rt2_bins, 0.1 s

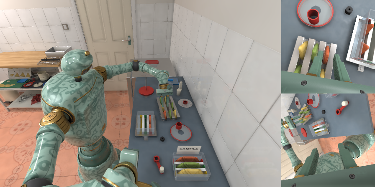R 483 -348 307, -2 71 -71, 0 -71 -71, 46. L 569 192 106, 15 -49 -86, -96 -27 -1, 25. Base. Camera 574 -596 790, -18 78 -59, 98 20 -4

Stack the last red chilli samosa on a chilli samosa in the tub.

0 128 128 128 128 128 128 148 128 128 119 128 128 127 198 128 128 128
